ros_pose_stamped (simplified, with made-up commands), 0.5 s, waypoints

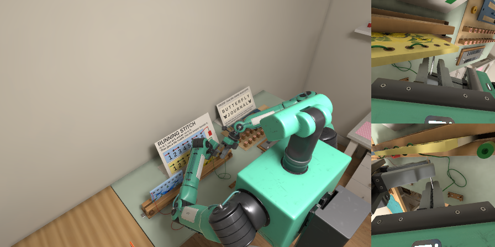R 517 -193 139, 0 62 -79, 3 -79 -62, 3. L 556 -184 140, 0 -62 -79, 0 -79 62, 18. Base. Camera -138 554 1279, 60 -45 -66, -63 -77 -5
right_pose: {position: {x: 0.5168, y: -0.1926, z: 0.1394}, orientation: {x: -0.945, y: -0.015, z: -0.006, w: 0.326}}
right_gripper: {position: 0.0026}
left_pose: {position: {x: 0.5559, y: -0.1844, z: 0.1404}, orientation: {x: 0.946, y: 0.002, z: -0.002, w: 0.325}}
left_gripper: {position: 0.0176}
base: {forward: 0.0000, left: 0.0000, turn_left: 0.000}

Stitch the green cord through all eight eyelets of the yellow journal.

right_pose: {position: {x: 0.5225, y: -0.1920, z: 0.1414}, orientation: {x: -0.946, y: -0.006, z: 0.002, w: 0.325}}
right_gripper: {position: 0.0000}
left_pose: {position: {x: 0.5602, y: -0.1555, z: 0.1754}, orientation: {x: 0.946, y: 0.005, z: -0.002, w: 0.326}}
base: {forward: 0.0001, left: 0.0000, turn_left: 0.000}
